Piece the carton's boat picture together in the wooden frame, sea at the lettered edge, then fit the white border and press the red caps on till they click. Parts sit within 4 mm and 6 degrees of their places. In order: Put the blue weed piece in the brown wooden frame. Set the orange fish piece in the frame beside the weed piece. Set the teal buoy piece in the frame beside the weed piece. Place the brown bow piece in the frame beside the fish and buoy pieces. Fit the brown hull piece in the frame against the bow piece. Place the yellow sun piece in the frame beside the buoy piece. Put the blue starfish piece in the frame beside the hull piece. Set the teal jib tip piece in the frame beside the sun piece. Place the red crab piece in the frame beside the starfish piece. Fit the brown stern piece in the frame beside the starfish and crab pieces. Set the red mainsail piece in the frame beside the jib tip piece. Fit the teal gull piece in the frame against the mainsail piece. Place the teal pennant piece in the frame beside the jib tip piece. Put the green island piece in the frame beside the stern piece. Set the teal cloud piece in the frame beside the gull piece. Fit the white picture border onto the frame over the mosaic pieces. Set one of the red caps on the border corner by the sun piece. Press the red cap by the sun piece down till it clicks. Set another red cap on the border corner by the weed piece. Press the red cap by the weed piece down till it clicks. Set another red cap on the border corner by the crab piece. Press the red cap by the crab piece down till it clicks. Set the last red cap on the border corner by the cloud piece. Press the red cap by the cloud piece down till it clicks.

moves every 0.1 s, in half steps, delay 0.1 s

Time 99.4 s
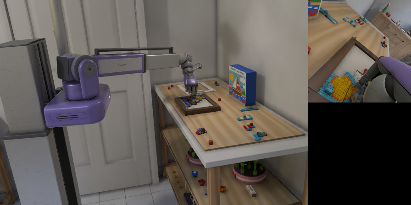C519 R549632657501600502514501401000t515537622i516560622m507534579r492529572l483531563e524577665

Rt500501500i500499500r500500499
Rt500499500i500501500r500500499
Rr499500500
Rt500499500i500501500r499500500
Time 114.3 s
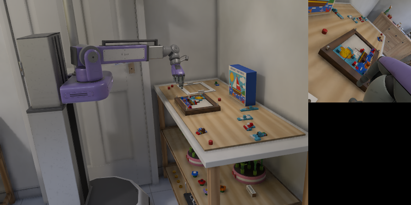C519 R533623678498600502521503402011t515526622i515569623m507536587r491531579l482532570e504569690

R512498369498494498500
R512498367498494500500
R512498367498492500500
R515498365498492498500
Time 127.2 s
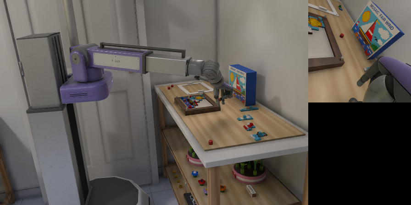C519 R578623587499600501576500565011t515526621i515569623m506536586r492531578l482532570e538570574

R582500401496568498500
R579504403496566500500
R570516412498560500500
R559528427498552498500
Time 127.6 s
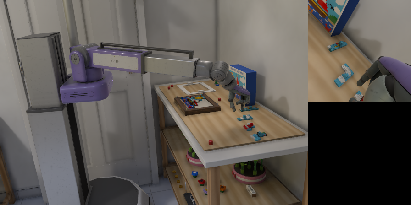C519 R594623567499600501597500525011t515526621i515569623m506536586r492531578l482532570e547571566

R537534453498534498500
R518532478498518498500
R505520494
hold
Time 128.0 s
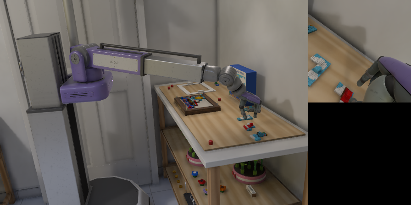C519 R601629559500600501600500505011t515526621i515569623m506536586r492531578l482532570e551575564

R498500500498500500500
R498498500
hold
R498506502t500502500i500498500
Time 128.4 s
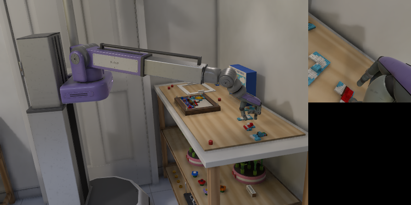C519 R601630559500600500600500505011t515526621i515569623m506536586r492531578l482532570e551577564

R500522502t500504501i501497500
R500532502i501497500
R500528502t500504500i501496499
R498516500t500505500
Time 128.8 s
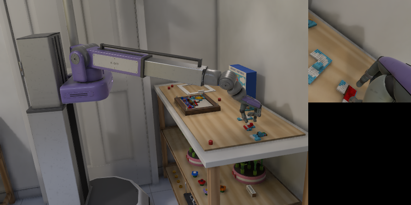C519 R601634559500600500600500505007t515529622i516566623m506536586r492531578l482532570e551580564

R498508500t500505500i500498500
Rt500504500i499502501
Rt499504500
Rt500504500i500498500
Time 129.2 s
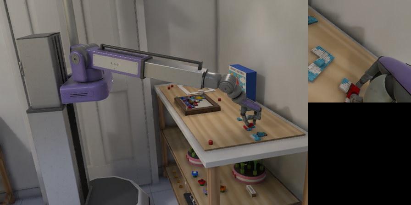C519 R601637559500600500600500505001t515535622i515565623m506536587r492531578l482532570e551582564

Rt500504500i501496499
Rt500504500i501495499
Rt500504500i500503501
Rt500503498i499501500m500500499
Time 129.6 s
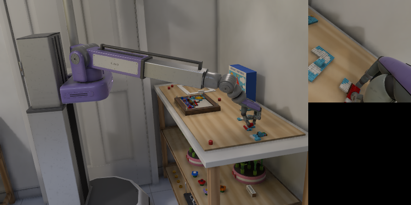C519 R601637559500600500600500505000t515538623i516563622m506536587r492531578l482532570e551582564

Rt500504498i500499500m500499496r500499496l501500497
Rt500504498i500497500m500498496l501499497
Rm500498496r500499496l501499496
Ri500497500m500498496r500499496l501500497
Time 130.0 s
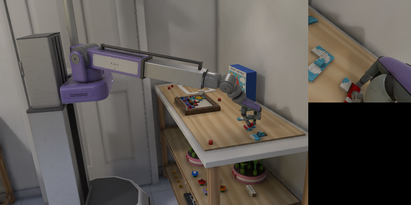C519 R601637559500600500600500505000t515540622i515564623m506535584r492530575l482531567e551582564

Rt500504499m500498496r500499496
Rt500505499i500497500m500499496l501500498
Rr500500497
R498496502
Ri500496499
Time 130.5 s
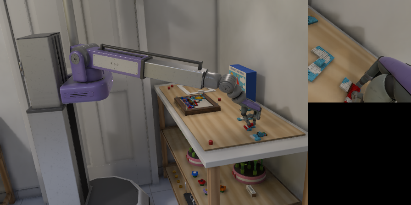C519 R601637559500600500600500505000t515540622i515564622m506534580r492530571l483531563e551582564

hold
hold
hold
R498486500
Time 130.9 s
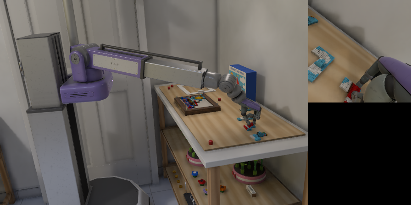C519 R601636559500600500600500505000t515540622i516564622m506534580r492530571l483531563e551582565

R496470504
R488446517
R478430538500498500500
R462438567500496500500
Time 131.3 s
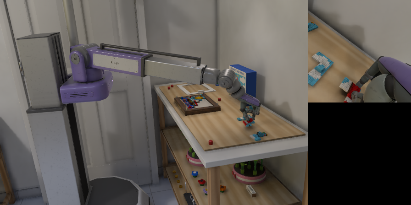C519 R600628563500600500600500505000t515540622i516564622m506534580r492530571l483531563e549574568

R447460593500494500500
R440482609
R437492615500494500500
R435498614
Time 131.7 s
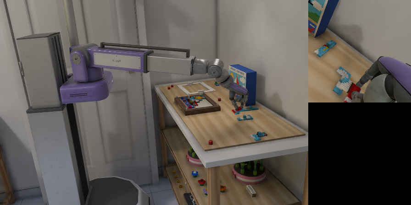C519 R589623583500600499600500508000t515540622i516564622m506534580r492530571l483531563e538570585

R435498614502494500500
R437498613502494500500
R437498611502494502500
R439500611502494502500
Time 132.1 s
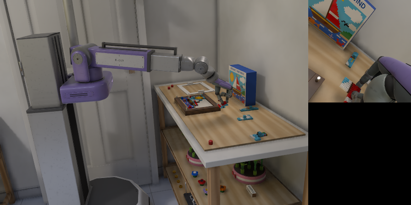C519 R577623605500600500599500512000t515540622i516564622m506534580r492530571l483531563e525570604

R439500611500494500500
R437500615500494500500
R437502611502494500500
R442510601
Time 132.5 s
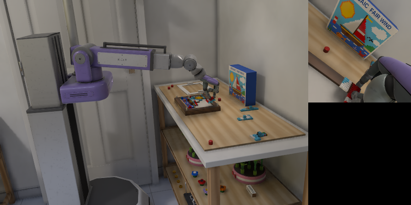C519 R565623628500600499599500516000t515540622i516564622m506534580r492530571l483531563e513570622

R452520586502496500500
R469526555
R483526527
R493518507
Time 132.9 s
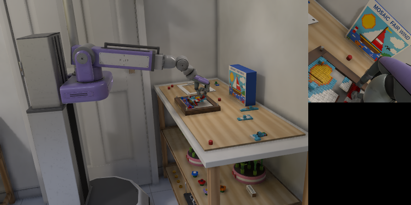C519 R558628640500600500598500517000t515540622i516564622m506534580r492530571l483531563e506573631

R498508500
hold
hold
hold
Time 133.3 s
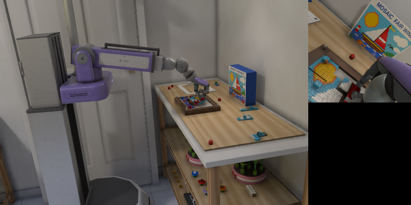C519 R558629640500600500598500518000t515540622i516564622m506534580r492530571l483531563e506574631

hold
hold
R500498498
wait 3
R498502498498500504500
R498506500497500508500
R500510500
